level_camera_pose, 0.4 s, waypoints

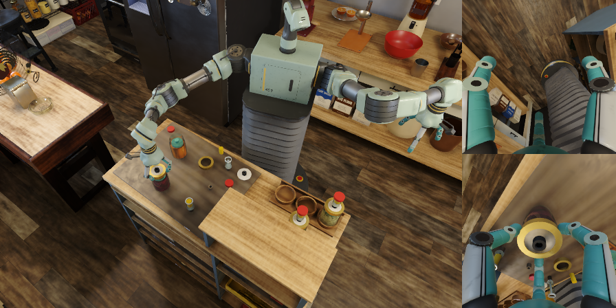R -334 1089 764, 0 100 0, 39 0 92, 67, tips 0 -40 146, 37 21 146, -37 21 146. L 731 940 819, 0 100 0, -58 0 -82, 142, tips 0 82 147, 71 -41 147, -71 -41 147. Base. Camera 1221, -1 79 62, 100 1 0
R416772441500600500539500592067t500500500i500500500m500500500 L683735455500600500442500418142t500500500i500500500m500500500 B500500500

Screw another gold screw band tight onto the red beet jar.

R417775441500600500539500592052t500528490i463479484m537479484
